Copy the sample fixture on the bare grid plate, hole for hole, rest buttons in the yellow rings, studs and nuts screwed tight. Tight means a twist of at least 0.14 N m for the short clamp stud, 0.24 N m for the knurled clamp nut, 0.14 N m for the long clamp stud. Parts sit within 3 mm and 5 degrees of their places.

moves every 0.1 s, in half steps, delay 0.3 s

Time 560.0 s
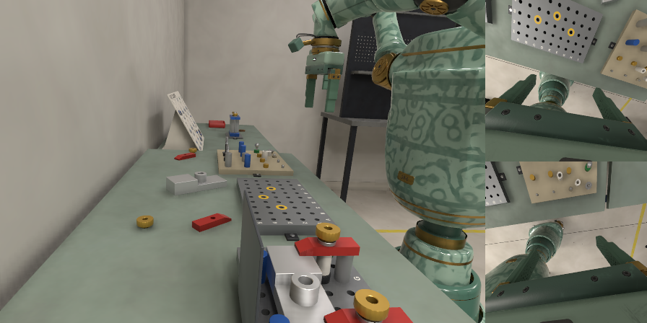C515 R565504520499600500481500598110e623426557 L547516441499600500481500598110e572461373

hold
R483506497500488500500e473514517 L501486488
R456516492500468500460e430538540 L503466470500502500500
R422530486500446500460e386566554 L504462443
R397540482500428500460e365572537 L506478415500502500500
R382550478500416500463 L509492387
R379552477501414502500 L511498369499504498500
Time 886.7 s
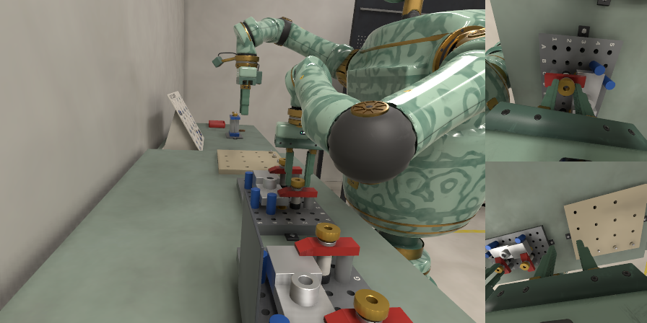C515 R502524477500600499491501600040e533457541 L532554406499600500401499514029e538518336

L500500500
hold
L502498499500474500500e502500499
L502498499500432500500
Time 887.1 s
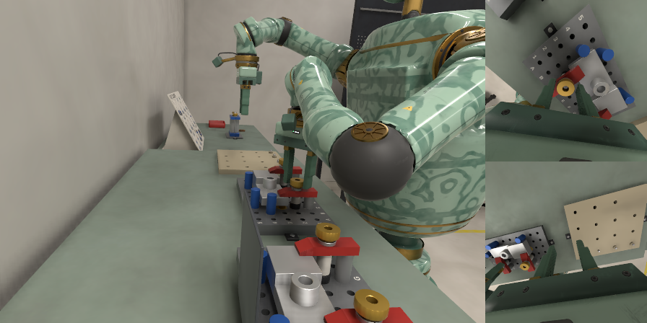C515 R502524477500600499491501600040e533457541 L531555406499600500428500569040e540523338

L503500501500400500500
L500500500500388500500
L500498500500386500500e490466489
L500498500500386500500
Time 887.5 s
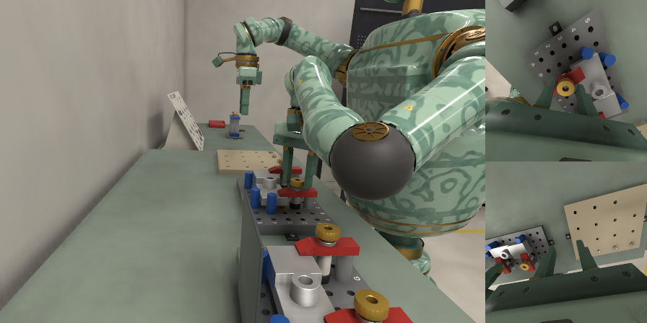C515 R502524477500600499491501600040e533457541 L532554406499600500415500552040e540522338

L503498501500388500500
L500498500500388500500
L502498499500386500500e492470493
L502500499500386500500
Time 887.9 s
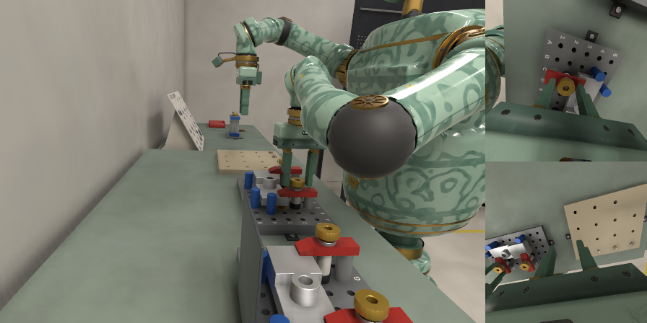C515 R502524477500600499491501600040e533457541 L532555406499600499404499473040e537514336

L502500499500386500500
L500498500500386500500
L500498500500386500500e496472500
L500498500500388500500
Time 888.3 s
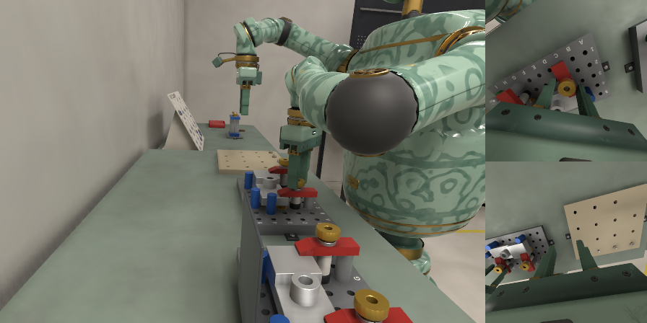C515 R502524477500600499491501600040e533457541 L532555406500600499454499411040e535507334

L502500499500386500500
L502498499500386500500
L501498502500388500500
L501498502500388500500e495474504
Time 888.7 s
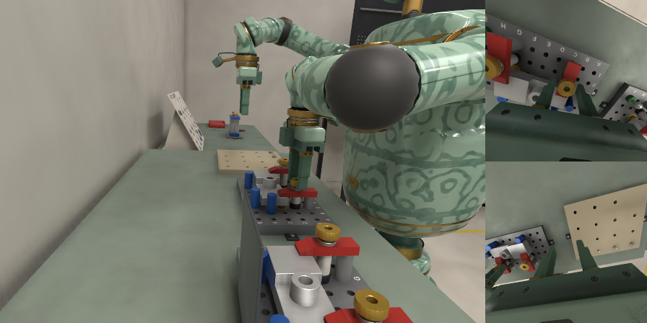C515 R502524477500600499491501600040e533457541 L531554406499600500534500406040e534501334

L502500499499388498500
L502500499499388498500
L500498500500386500500
L500498500500386500500e498474505
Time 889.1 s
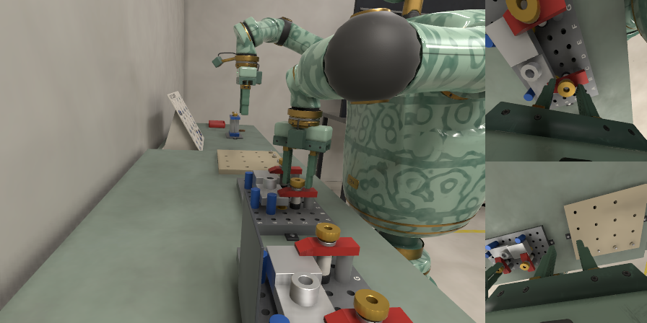C515 R502524477500600499491501600040e533457541 L531554406499600500592501460040e533494334

L502498499500388500500
L502500499500386500500
L501500502500412500500
L501498502500456500500
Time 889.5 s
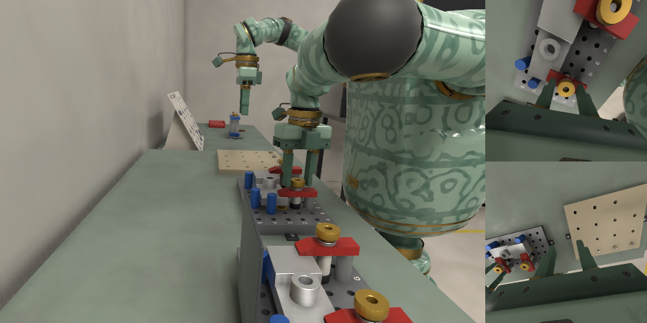C515 R502524477500600499491501600040e533457541 L531554406499600500592501540040e533488335

L500498500500488500500
hold
hold
L502498499500502500460
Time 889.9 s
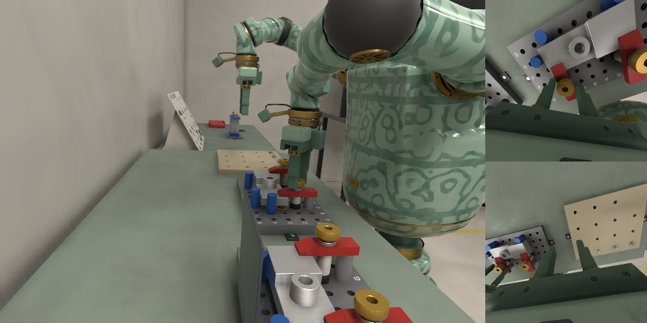C515 R502524477500600499491501600040e533457541 L531554406499600500552501585040e532483336

hold
hold
L501500502
L501500502500524500500
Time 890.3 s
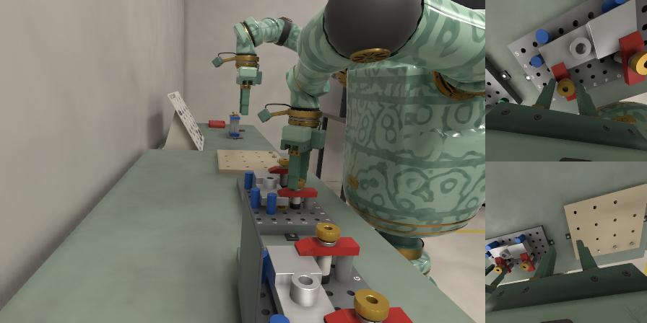C515 R502524477500600499491501600040e533457541 L532554406499600500552501586040e532483335

L501500502500566500500e501524493
L501500502500598500500
L501500502500610500500
L501500502500614500500
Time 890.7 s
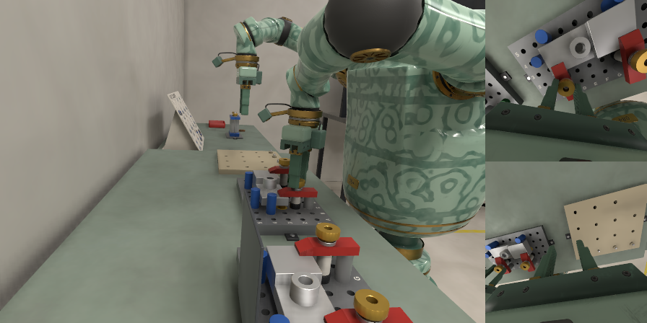C515 R502524477500600499491501600040e533457541 L531554406499600500557501582029e532483335

L501500502502612499500
L501500502502612499500
L501500502500614500500e504536494
L501500502500612500500
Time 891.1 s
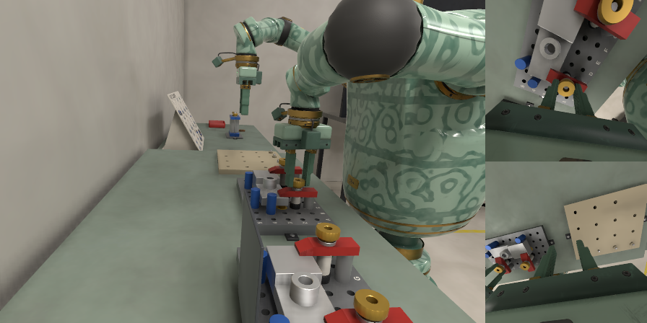C515 R502524477500600499491501600040e533457541 L532554406499600499598501521029e533489334

L501500502502612499500
L501500502502614499500
L501500502500614500500
L501500502500612500500e505536502
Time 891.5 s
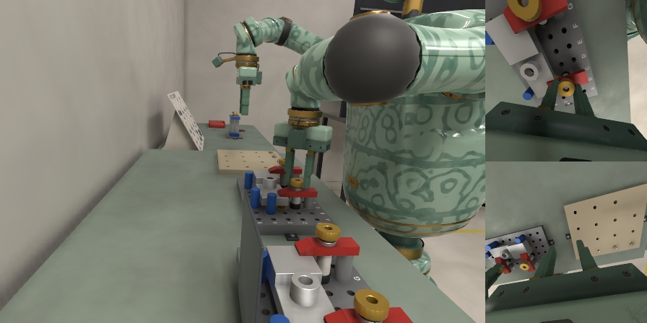C515 R502524477500600499491501600040e533457541 L532555406499600499583500445029e533495334

L501500502502612499500
L501500502500614500500
L501500502500614500500
L501500502502614499500e508538503
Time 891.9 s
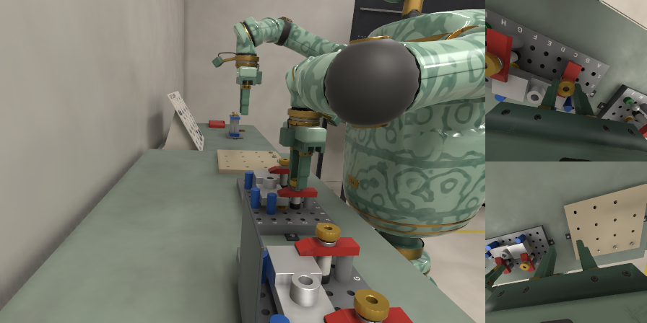C515 R502524477500600499491501600040e533457541 L532555406499600499518499402029e534501334

L501500502500612500500
L501500502500612500500
L501500502500612500500e510538506
L501500502500590500500
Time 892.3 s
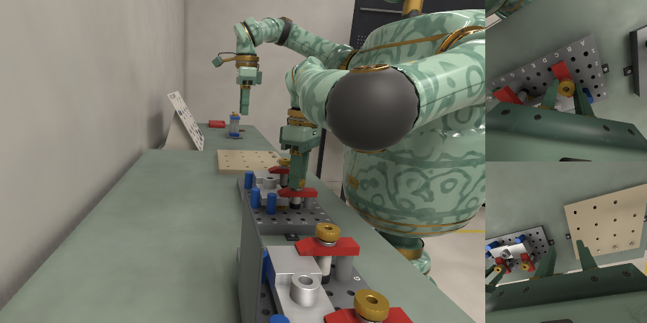C515 R502524477500600499491501600040e533457541 L532555405499600499441499419029e536508334

L501500502500546500500
hold
hold
L501500502500502500511
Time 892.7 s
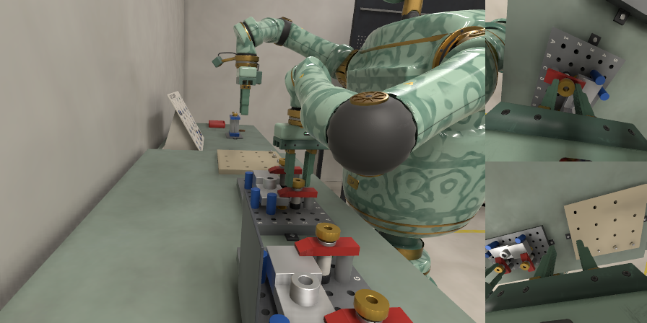C515 R502524477500600499491501600040e533457541 L532555405499600499402499480029e537515335

hold
hold
L500498500
L500494500
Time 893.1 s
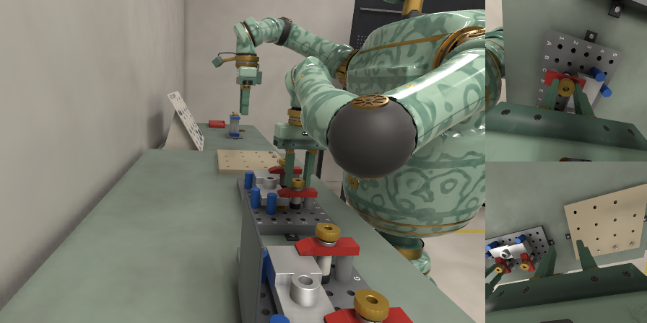C515 R502524477500600499491501600040e533457541 L532555406499600499401499485040e537515336

L499472498
L499448494500500500520
L491430482500496500500
L482422466500494500500
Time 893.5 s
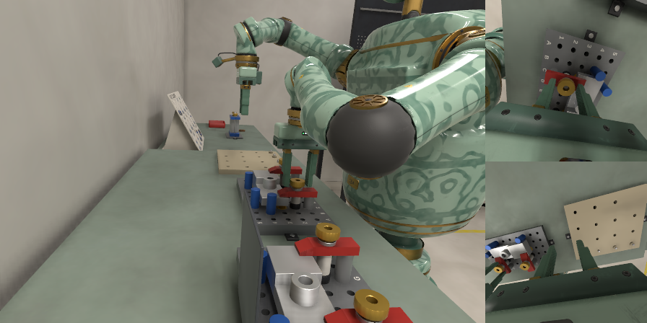C515 R502524477500600499491501600040e533457541 L532554406499600499401499486040e537515336

L473422453500494500500
L468424446500494500500
L467430445500494500500
L469434448499494498500
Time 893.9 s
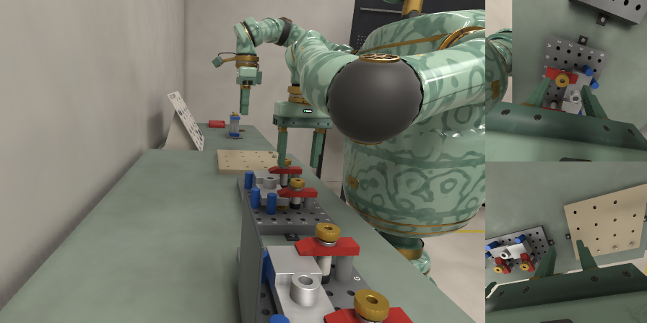C515 R502524477500600499491501600040e533457541 L530541402499600500401499484060e536503332

L477448460
L484464470498496501500
L491482485
L497492495
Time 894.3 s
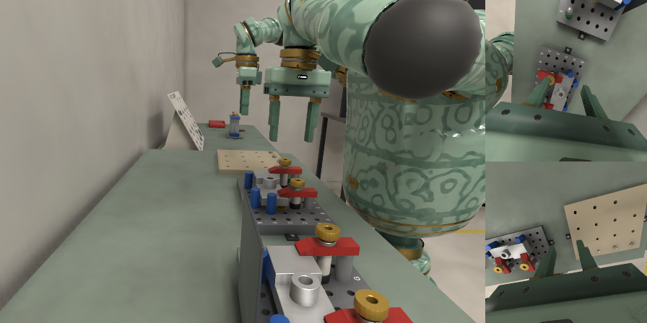C515 R502524477500600499491501600040e533457541 L523526391499600500402499480060e541491323

hold
L501500502500500500500
hold
L502500499
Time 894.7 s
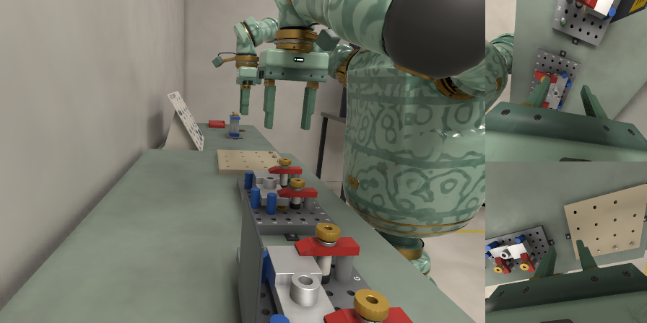C515 R502524477500600499491501600040e533457541 L521521387499600500402499478060e543487321

hold
hold
hold
hold
hold
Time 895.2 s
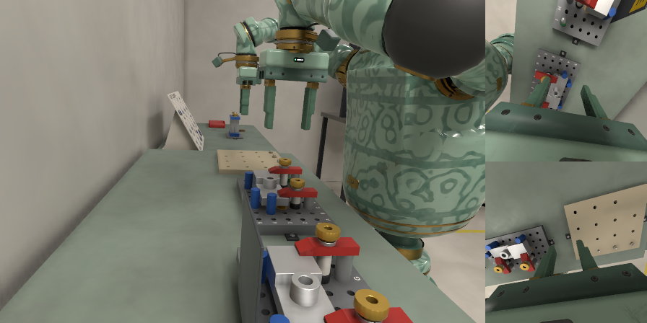C515 R502524477500600499491501600040e533457541 L521521387499600500402499478060e543487321

hold
hold
hold
hold
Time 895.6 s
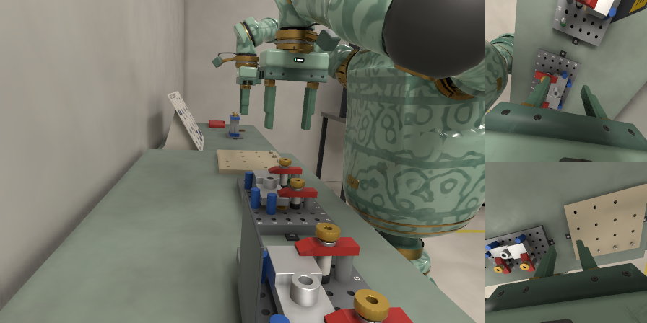C515 R502524477500600499491501600040e533457541 L521521387499600500402499478060e543487321

hold
hold
hold
hold
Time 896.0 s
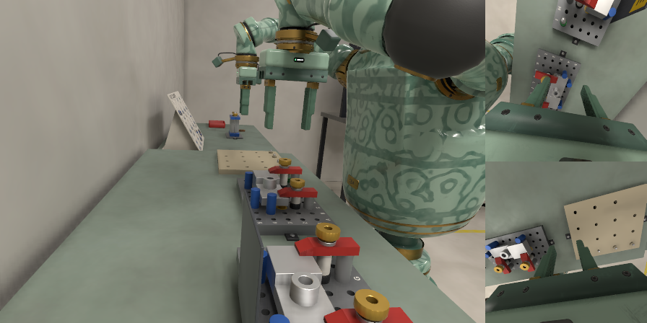C515 R502524477500600499491501600040e533457541 L521521387499600500402499478060e543487321

done
